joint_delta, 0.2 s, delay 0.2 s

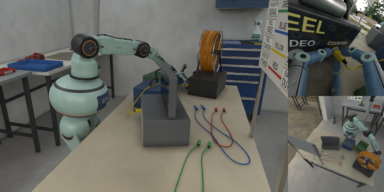R joints -53 88 38 101 -100 48, 514 346 49, 61 -78 -13, -79 -61 -9, 25, tips 0 -20 146, 18 10 146, -17 12 147. Torso joints 297. Base. Camera 629 -1129 493, -25 90 -34, 96 27 0

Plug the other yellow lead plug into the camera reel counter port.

R506488455605493570515t500486504i500500500m491500500 B500500500
